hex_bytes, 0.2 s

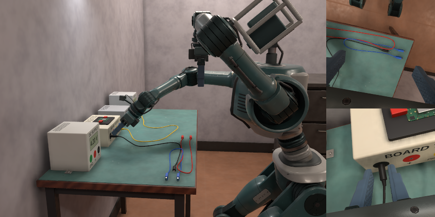R -219 435 1354, -69 72 7, 11 1 99, 25. L 134 169 1115, 0 100 0, -12 0 -99, 110. Base. Camera 1280, 0 24 97, 100 1 0

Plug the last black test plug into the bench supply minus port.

7D474F62B9238016D5C66800800800800800800000800800800
